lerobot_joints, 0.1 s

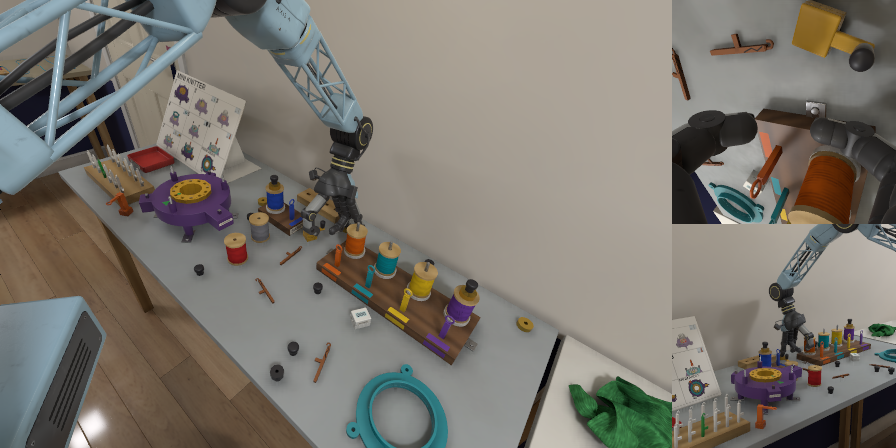R joints 37 63 -12 77 9 67 11, 542 -480 64, -33 27 -91, 41 -82 -39, 43, tips 0 -34 158, 30 125 156, 0 32 160, -30 125 157. Torso joints 578. Base. Camera -113 -321 645, 75 -22 -63, -22 -97 8
{"j1.pos": 36.9, "j2.pos": 62.8, "j3.pos": -11.9, "j4.pos": 76.8, "j5.pos": 9.1, "j6.pos": 66.7, "j7.pos": 11.2, "grip.pos": 28, "thumb_x.pos": 0.0, "thumb_y.pos": -34.0, "thumb_z.pos": 158.0, "index_x.pos": 30.3, "index_y.pos": 125.4, "index_z.pos": 156.2, "middle_x.pos": 0.0, "middle_y.pos": 32.0, "middle_z.pos": 160.1, "ring_x.pos": -30.3, "ring_y.pos": 124.9, "ring_z.pos": 156.7, "t1.pos": 578.1, "forward.pos": 0.0, "left.pos": 0.0, "turn_left.pos": 0.0}

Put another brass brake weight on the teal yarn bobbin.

{"j1.pos": 35.7, "j2.pos": 62.2, "j3.pos": -11.6, "j4.pos": 78.3, "j5.pos": 9.4, "j6.pos": 66.5, "j7.pos": 12.0, "grip.pos": 28, "thumb_x.pos": 0.0, "thumb_y.pos": -34.1, "thumb_z.pos": 158.0, "index_x.pos": 30.3, "index_y.pos": 127.9, "index_z.pos": 152.7, "middle_x.pos": 0.0, "middle_y.pos": 32.7, "middle_z.pos": 160.1, "ring_x.pos": -30.3, "ring_y.pos": 124.5, "ring_z.pos": 156.7, "t1.pos": 578.0, "forward.pos": -0.1, "left.pos": 0.0, "turn_left.pos": 0.0}
